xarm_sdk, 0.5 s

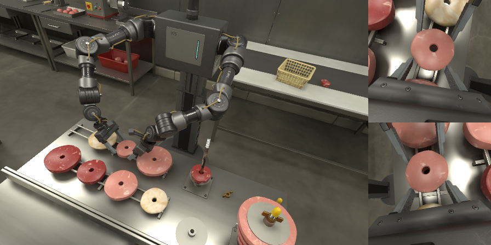R 608 -126 44, -3 56 -83, 100 5 0, 78. L 604 -34 42, 4 -56 -83, -100 -6 0, 81. Base. Camera 1151 387 841, -71 -24 -66, -38 92 9
right.set_servo_cartesian([608.2, -126.4, 43.9, -179.9, -34.3, 93.0])
right.set_gripper_position(599)
left.set_servo_cartesian([603.8, -33.8, 41.9, -179.9, -34.3, -86.5])
left.set_gripper_position(622)
base.move(0.0, 0.0, 0.0)

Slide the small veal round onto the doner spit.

right.set_servo_cartesian([607.4, -120.0, 66.5, -180.2, -35.0, 93.7])
right.set_gripper_position(584)
left.set_servo_cartesian([603.1, -37.6, 64.9, -179.9, -35.0, -86.8])
left.set_gripper_position(607)
